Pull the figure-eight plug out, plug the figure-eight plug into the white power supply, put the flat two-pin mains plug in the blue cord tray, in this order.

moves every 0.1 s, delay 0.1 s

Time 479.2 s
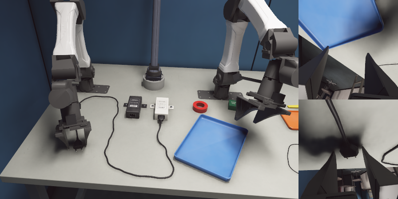C535 R442651395513590457595501531053 L579628403478590462594530517075

R500503501501500500460
R501503501501500500490
R501503501501500500490
R499503501501500500490
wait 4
R502497501
R504489501501499500500
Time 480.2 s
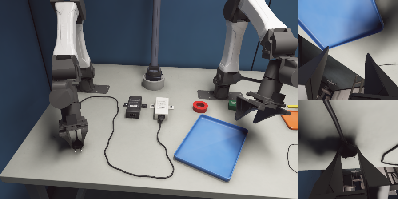C535 R442651395513590457595501531034 L579628403478590462594530517075

R508475501500497500500
R515463500499495500500
R531463500497491500500
R545473501497487499500
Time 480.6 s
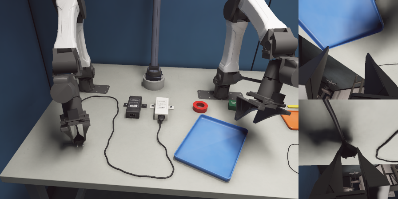C535 R445644396514590460594501535034 L580628403478590462594530517075

R554486505498484499500
R555493505498484499500
R557497505498484499500
R559498504498485499500
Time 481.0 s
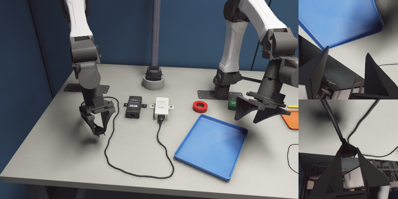C535 R464637397523589460585501552034 L580628403478590462594530517075

R560499504498484499500
R560499503498484499500
R561499502498484499500
R562500502498484499500
